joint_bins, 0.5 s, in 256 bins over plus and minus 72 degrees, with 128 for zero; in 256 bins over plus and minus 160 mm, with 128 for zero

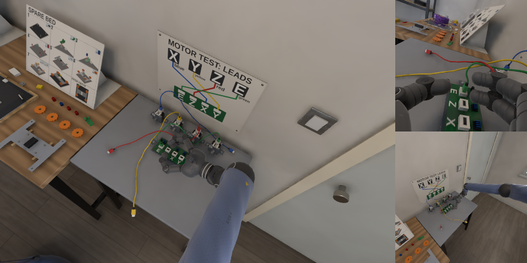R joints 48 41 -61 45 -66 54 75, 849 -336 74, 15 95 -27, 96 -8 26, 29, tips 0 -26 158, 15 25 160, -15 25 160. Torso joints 943. Base. Camera 493 -522 838, 54 12 -83, 43 -89 15

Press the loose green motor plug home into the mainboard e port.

111 139 151 161 140 100 142 51 128 128 128 128 128 128 128 128 128 128 128 128 128
